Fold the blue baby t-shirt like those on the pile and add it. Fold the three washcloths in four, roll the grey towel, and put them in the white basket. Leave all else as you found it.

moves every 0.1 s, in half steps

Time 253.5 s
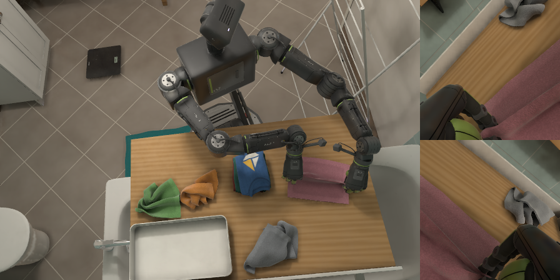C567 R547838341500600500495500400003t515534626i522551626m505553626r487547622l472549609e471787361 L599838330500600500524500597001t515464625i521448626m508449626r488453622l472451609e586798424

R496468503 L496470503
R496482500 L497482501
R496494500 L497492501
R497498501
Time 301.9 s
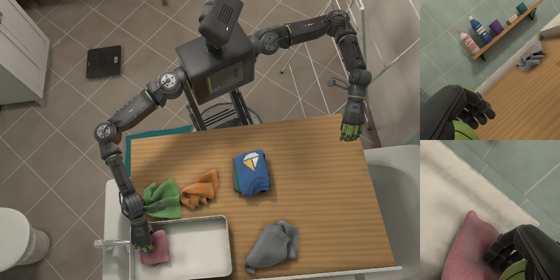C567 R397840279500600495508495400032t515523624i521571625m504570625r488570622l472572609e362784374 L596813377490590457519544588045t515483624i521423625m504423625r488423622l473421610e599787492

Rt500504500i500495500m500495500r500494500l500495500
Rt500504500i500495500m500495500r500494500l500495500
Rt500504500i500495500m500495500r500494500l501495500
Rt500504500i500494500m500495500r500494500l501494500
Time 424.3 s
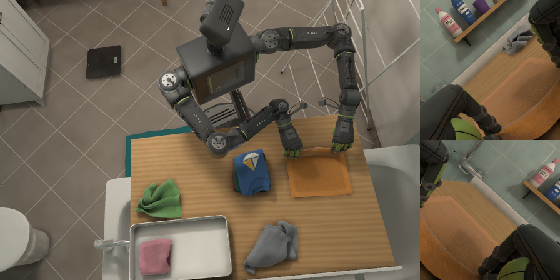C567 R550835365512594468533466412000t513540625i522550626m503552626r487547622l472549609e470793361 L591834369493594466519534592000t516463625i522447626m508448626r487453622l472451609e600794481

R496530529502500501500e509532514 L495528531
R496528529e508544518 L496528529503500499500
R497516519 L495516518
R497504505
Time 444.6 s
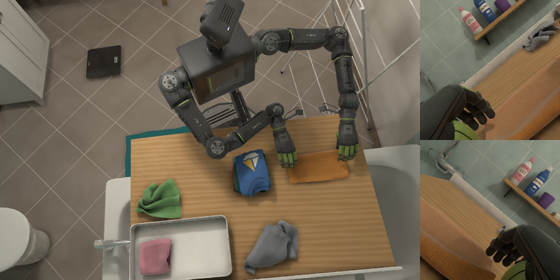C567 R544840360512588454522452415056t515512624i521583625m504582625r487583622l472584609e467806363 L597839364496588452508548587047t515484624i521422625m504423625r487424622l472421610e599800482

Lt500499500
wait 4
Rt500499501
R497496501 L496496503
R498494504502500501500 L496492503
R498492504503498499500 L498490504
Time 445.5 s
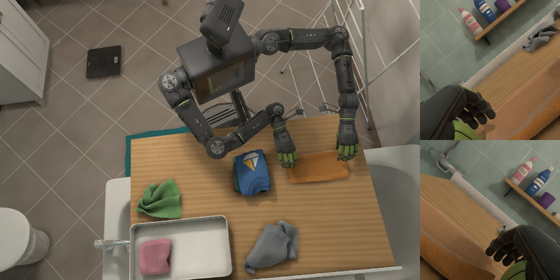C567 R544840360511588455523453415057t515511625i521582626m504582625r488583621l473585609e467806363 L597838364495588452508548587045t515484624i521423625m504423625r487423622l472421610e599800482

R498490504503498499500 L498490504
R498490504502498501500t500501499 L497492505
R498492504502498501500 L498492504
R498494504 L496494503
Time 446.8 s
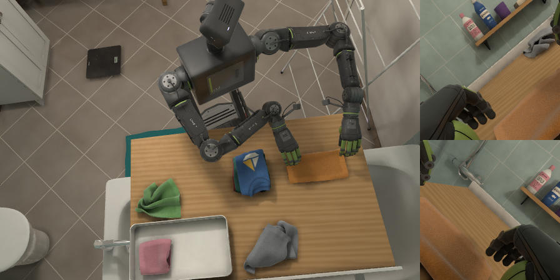C567 R546831361515593467540464416056t515512624i521582626m504583625r488583621l473585609e463801358 L598829366495589454511546588045t515484624i521423625m504423625r487423622l472421610e599796484

R514482496508474507500 L501476507503502499500
R518488496508472507500 L499478506503502499500
R520492493506472506500e484482487 L499480506503502499500
R519494490506472506500 L499482506503502499500
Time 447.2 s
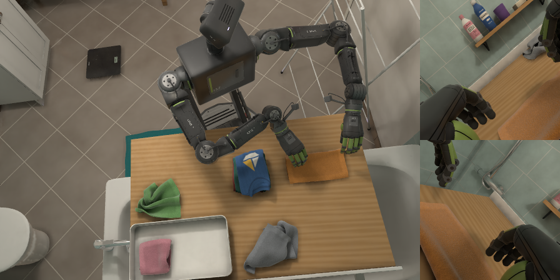C567 R550829360516595475559470425056t515512624i521582626m504583625r488583621l473585609e459798355 L598825368494590456512544589045t515484624i521423625m504423625r487423622l472421610e600794484

R519492490508472507500 L499482506503502499500
R520492493508472507500 L499482506
R520494493508472507500 L499482506502502501500
R520494493508472507500 L501482507503504499500
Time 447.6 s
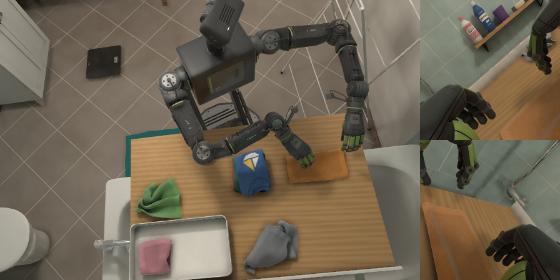C567 R555828358515598485575479438056t515512624i521582626m504583625r488583621l473585609e457795354 L598821369494591458514542590045t515484624i521423625m504423625r487423622l472421610e600793485

R520492493506472506500 L501482507
R520494493506472506500 L499482506503502499500
R520496493508472507500 L499484506
R518500492506472506500 L500486504502502501500
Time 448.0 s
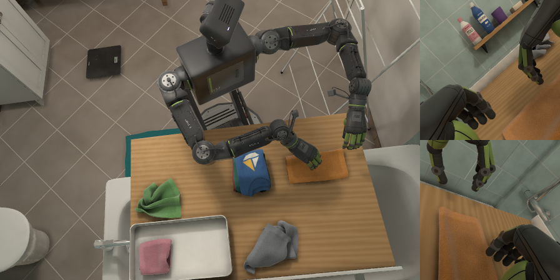C567 R560828357512599493588486455056t515512624i521582626m504583625r488583621l473585609e457793353 L599818370493591460515541590045t515484624i521423625m504423625r487423622l472421610e600792485

R517502493503472506500 L500486504503504499500
R516504495502470505500 L498486504
R516504495502470505500 L499488506
R515506492501470507500e522488510 L499488506503502499500
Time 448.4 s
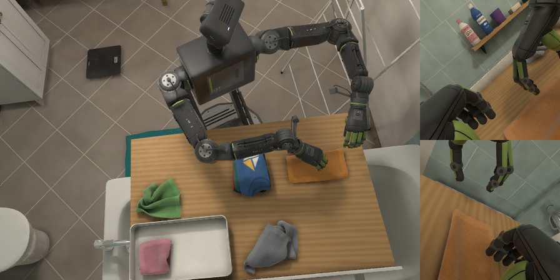C567 R564829355508600497597492476056t515512624i521582626m504583625r488583621l473585609e460793355 L599816371493592461517539590045t515484624i521423625m504423625r487423622l472421610e600791485

R514506494501470507500e524482511 L500488504503504499500
R514508494501470507500e529480513 L500488504
R517508493501470507500e535478519 L500488504502502501500
R517506493501472507500e541480525 L499488506503504499500
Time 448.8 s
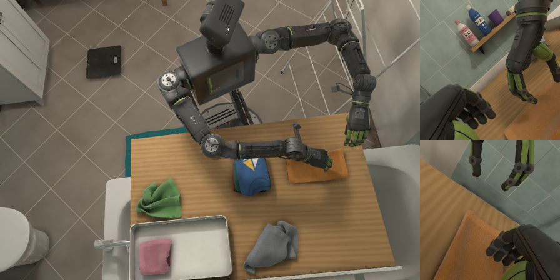C567 R568831354502600500600498498056t515512624i521582626m504583625r488583621l473585609e466788358 L600814372492593463519538591045t515484624i521423625m504423625r487423622l472421610e600791485

R514504494501474507500e541486529 L497488505
R506502497500482504500e527494521 L498492504
hold
hold
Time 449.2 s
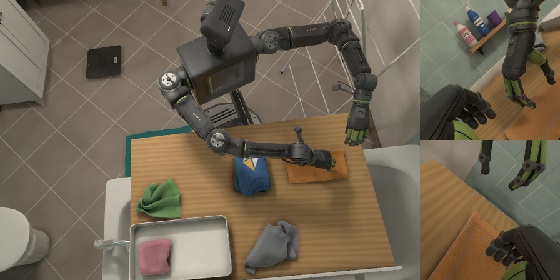C567 R570832353500600500600500509056t515512624i521582626m504583625r488583621l473585609e472786361 L600813373492593463520538590045t515484624i521423625m504423625r487423622l472421610e600791484

hold
R496512503
R498528504
R498534504
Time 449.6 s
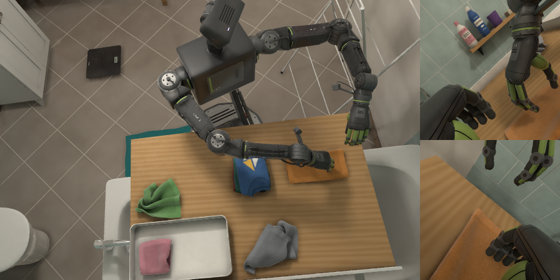C567 R570836353499600500600501508056t515512624i521582626m504583625r488583621l473585609e472788361 L600813373492593463520538590045t515484624i521423625m504423625r487423622l472421610e600791484

R496530503
R496524503
R497518501
R497514501
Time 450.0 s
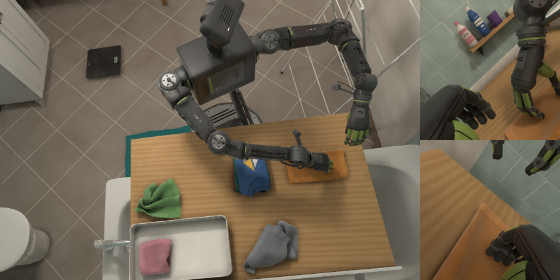C567 R570841353500600500600500508056t515512624i521582626m504583625r488583621l473585609e472791362 L600813373492593463520538590045t515484624i521423625m504423625r487423622l472421610e600791484

R497512501
R497506501
hold
hold
R496504500
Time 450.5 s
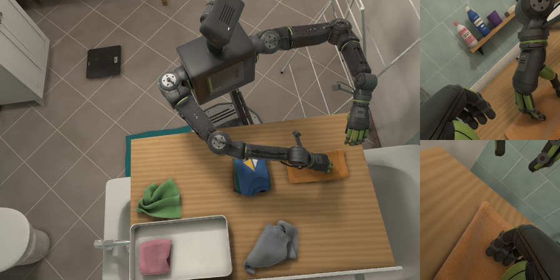C567 R570843353500600500600500508056t515511624i521582626m504582625r488583621l473585609e472792362 L600813373492593463520538590045t515484624i521423625m504423625r487423622l472421610e600791484

R496506500t500500501
hold
Rm500500501
hold
Rt500499500
Rt500504500i500495500m500495500r500495500l500495500
hold
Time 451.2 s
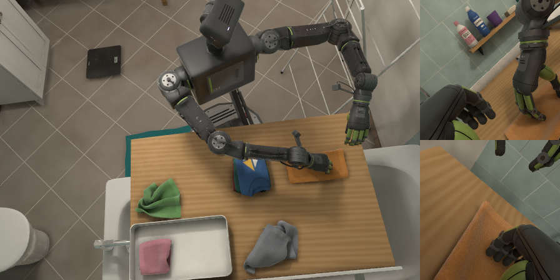C567 R570843353500600500600500508055t515512625i521582626m504582626r488582621l473583609e472793362 L600813373492593463520538590045t515484624i521423625m504423625r487423622l472421610e600791484

Ri500495500m500495500r500495500l500495500
Rt500504500i500495500m500495500r500495500l500495500
Ri500495500m500495500r500495500l500495500
Rt500504500i500495500m500495500r500495500l500495500
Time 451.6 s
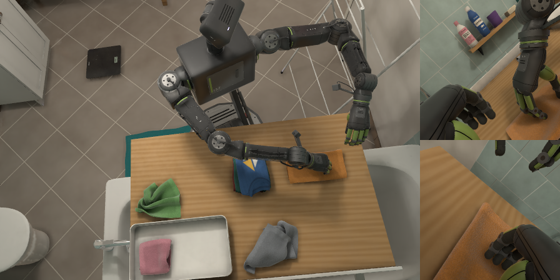C567 R570843353500600500600500508047t515514625i521576626m504576625r488575622l473576609e472793362 L600813373492593463520538590045t515484624i521423625m504423625r487423622l472421610e600791484

Rt500505500i500494500m500495500r500495500l500495500
Ri500494500m500495500r500495500l500495500
Rt500506500i500494500m500495500r500495500l500495500
Rt500507499i500494500m500495500r500495500l500495500
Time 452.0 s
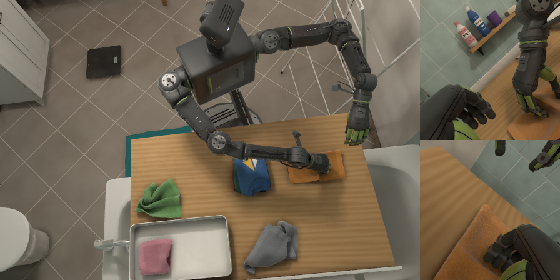C567 R570843353500600500600500508039t515516625i521570626m504570625r488569622l472570609e472793362 L600813373492593463520538590045t515484624i521423625m504423625r487423622l472421610e600791484

Rt500507499i500494500m500495500r500495500l500495500
Rt500507500i500493500m500495500r500495500l500495500
Rt500506500i500493500m500495500r500495500l500495500
Rt500506500i500493499m500495500r500495500l500495500
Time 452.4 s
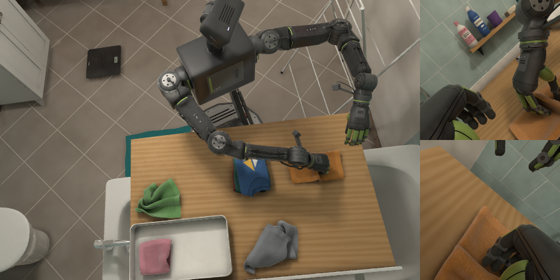C567 R570843353500600500600500508027t515522625i521564626m504564625r488562622l472564609e472793362 L600813373492593463520538590045t515484624i521423625m504423625r487423622l472421610e600791484

Rt500507499i500492499m500495500r500495500l500495500
Rt500507499i500493499m500495500r500495500l500495500
Rt500507500i500494500m500495500r500495500l500495500
Ri500494500m500495500r500495500l500495500
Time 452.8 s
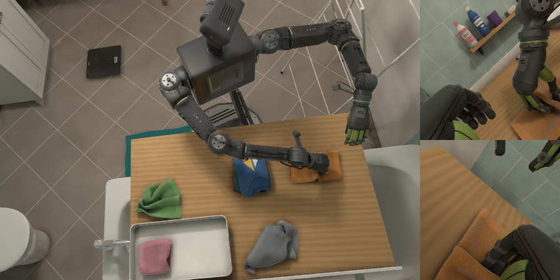C567 R570843353500600500600500508017t515526625i521558626m504559625r488556622l472557609e472793362 L600813373492593463520538590045t515484624i521423625m504423625r487423622l472421610e600791484

Rt500507500i500493500m500495500r500495500l500495500
Rt500504499i500492499m500494500r500495500l500495500
Ri500491498m500494500r500494500l501495500
Rm500493499r500495500
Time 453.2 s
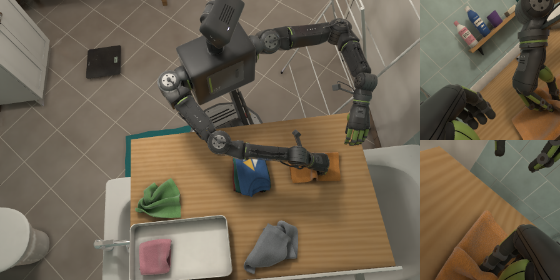C567 R570843353500600500600500509011t514527625i521552626m504554626r488550622l472551609e472793362 L600813373492593463520538590045t515484624i521423625m504423625r487423622l472421610e600791484

Rm500493499
Rt502513497i499494498m500497498l500499500
Rt503529491i498487494m501494496
Rt506542483i497480490m501491494
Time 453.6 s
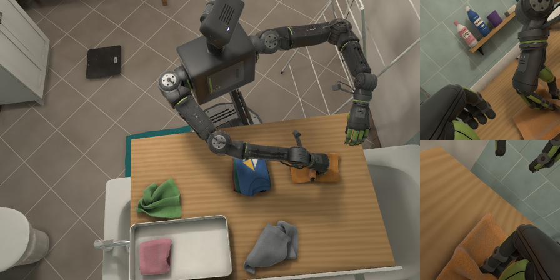C567 R570843353500600500600500509007t514528625i520550625m504551625r488547622l473549609e472793362 L600813373492593463520538590045t515484624i521423625m504423625r487423622l472421610e600791484

Rt506543480i498477488m501490494
hold
Rt506540480m501489494
hold
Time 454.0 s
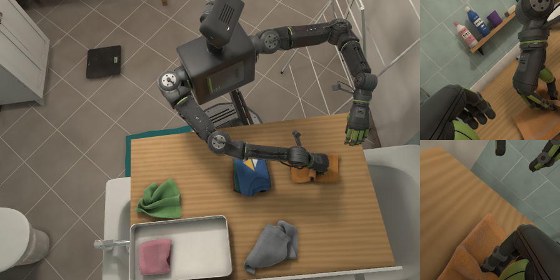C567 R570843353500600500600500508003t514532624i521550625m503550625r488547622l472549609e472793362 L600813373492593463520538590045t515484624i521423625m504423625r487423622l472421610e600791484

Rt506540481
Rm503489495
Rt506541480
Rm503488495
hold
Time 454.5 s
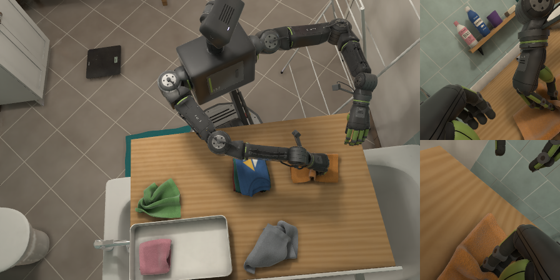C567 R570843353500600500600500508003t515532624i522550626m506550625r487547622l472549609e472793362 L600813373492593463520538590045t515484624i521423625m504423625r487423622l472421610e600791484

Rm502488494
R496506503
hold
hold
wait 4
